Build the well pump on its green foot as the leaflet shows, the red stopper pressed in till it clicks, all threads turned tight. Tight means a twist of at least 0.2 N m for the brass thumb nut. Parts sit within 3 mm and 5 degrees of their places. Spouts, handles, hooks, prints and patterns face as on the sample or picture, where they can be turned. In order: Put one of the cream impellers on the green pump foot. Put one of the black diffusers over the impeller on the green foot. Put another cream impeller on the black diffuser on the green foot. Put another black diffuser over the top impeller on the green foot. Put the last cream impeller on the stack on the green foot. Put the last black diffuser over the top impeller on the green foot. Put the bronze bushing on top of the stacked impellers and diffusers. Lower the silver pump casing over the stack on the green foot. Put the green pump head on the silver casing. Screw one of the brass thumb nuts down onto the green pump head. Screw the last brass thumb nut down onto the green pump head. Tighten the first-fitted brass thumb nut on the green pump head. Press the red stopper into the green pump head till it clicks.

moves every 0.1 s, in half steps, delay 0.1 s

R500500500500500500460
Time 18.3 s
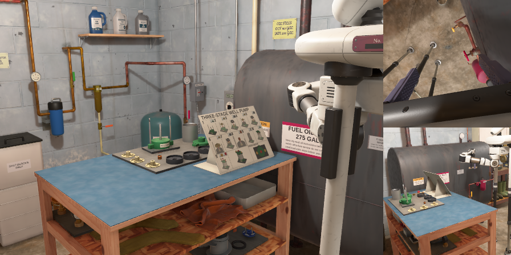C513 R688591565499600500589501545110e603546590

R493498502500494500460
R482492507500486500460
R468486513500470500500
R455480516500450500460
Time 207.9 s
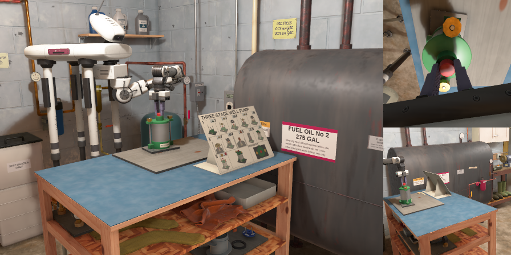C513 R455587718499600497580500441026e476538807

hold
hold
R500500500500500500500
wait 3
R500500500500500500528
hold
hold
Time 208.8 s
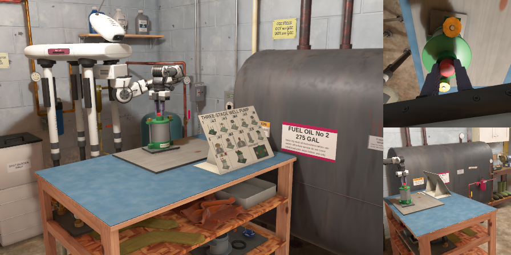C513 R455587718499600497580500441026e476538807

hold
hold
hold
R500496500
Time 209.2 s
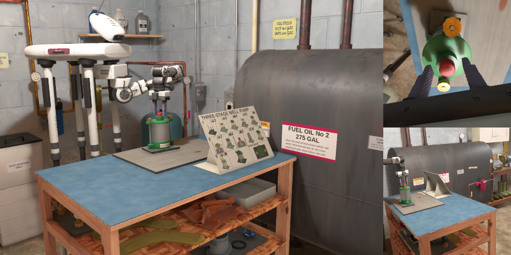C513 R455587718499600497580500441054e476538807

R498482499502500501500
R495464496
R493444490
R488432483
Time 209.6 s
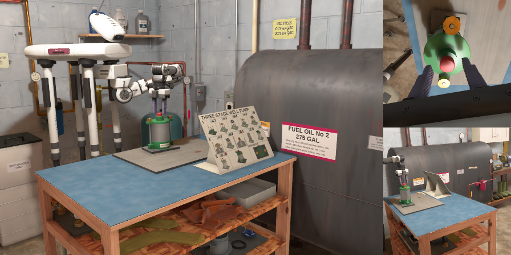C513 R454582717498600498580500441054e475534806

R484428478
R483436477
R486452482
R491472488
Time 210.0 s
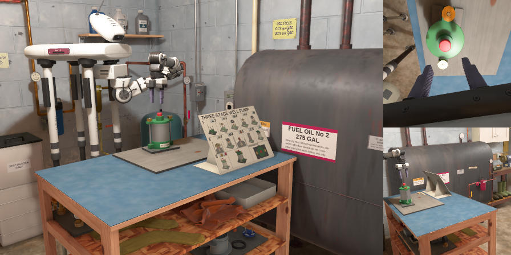C513 R451567713498600498580500441054e474526800

R496488495
R498498499498500499500
hold
hold
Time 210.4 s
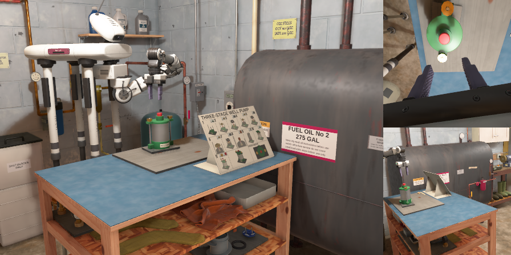C513 R450565712499600497580500441054e473526799

hold
hold
hold
hold
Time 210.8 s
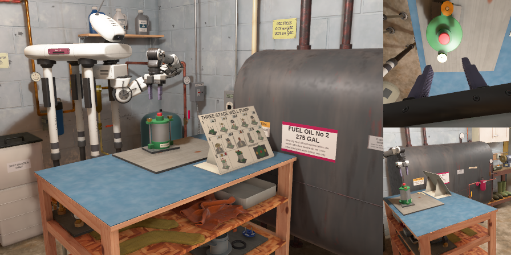C513 R450565712499600497580500441054e473526799

hold
hold
hold
hold
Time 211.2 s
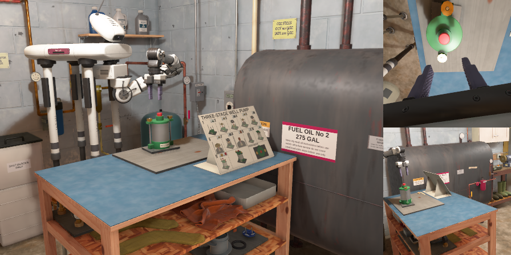C513 R450565712499600497580500441054e473526799

done
